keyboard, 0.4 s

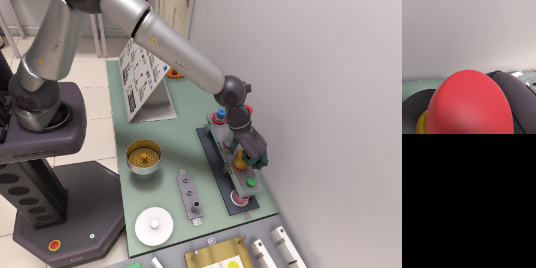R 236 535 386, -2 100 0, 90 2 -43, 63, tips 15 8 124, 24 86 126, 6 86 125, -10 40 65, -21 39 59. Base. Camera 1476, 15 75 64, 98 -19 0

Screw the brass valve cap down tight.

> d1 q40
